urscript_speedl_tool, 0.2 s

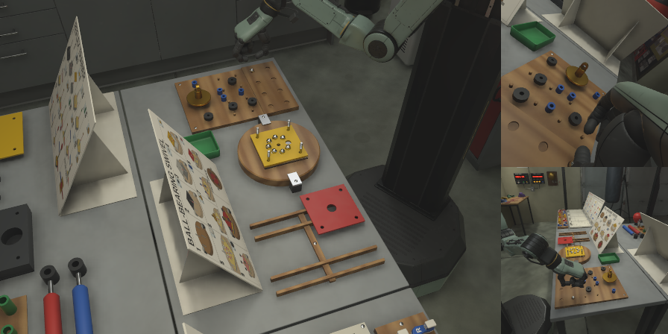R -14 1001 1354, 1 100 -1, -95 1 -33, 10, tips 22 35 129, 23 77 131, 8 52 89, -14 49 80. Base. Camera 1071, -1 75 66, 100 2 0

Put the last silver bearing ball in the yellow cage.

speedl(in_tool([-0.101, -0.019, 0.135, -0.01, 0.00, 0.04]), a=5)
rq_move(232)
set_thumb([0.000, 0.000, 0.000])
set_index([0.000, 0.000, 0.000])
set_middle([0.000, 0.000, 0.000])
set_ring([0.000, 0.000, 0.000])
set_base([0.000, 0.000, 0.00])
